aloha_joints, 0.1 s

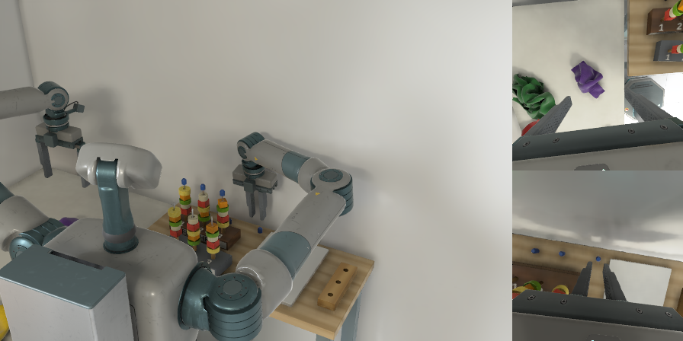R joints 97 13 -96 78 -91 83 -111, 709 -11 81, 16 -1 -99, -5 -100 0, 26. L joints -8 117 16 112 117 -86 27, 447 495 229, 0 0 -100, 0 -100 0, 128. Torso joints 610. Base. Camera -693 -616 1090, 80 35 -49, 40 -91 1
[-0.135, 2.034, 0.272, 1.959, 2.038, -1.501, 0.468, 1.00, 1.690, 0.224, -1.674, 1.370, -1.594, 1.454, -1.943, 0.21, 0.610, 0.000, 0.000, 0.000]

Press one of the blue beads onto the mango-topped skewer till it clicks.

[-0.134, 2.033, 0.271, 1.959, 2.038, -1.502, 0.468, 1.00, 1.650, 0.216, -1.692, 1.327, -1.629, 1.413, -1.982, 0.21, 0.610, 0.000, 0.000, 0.000]
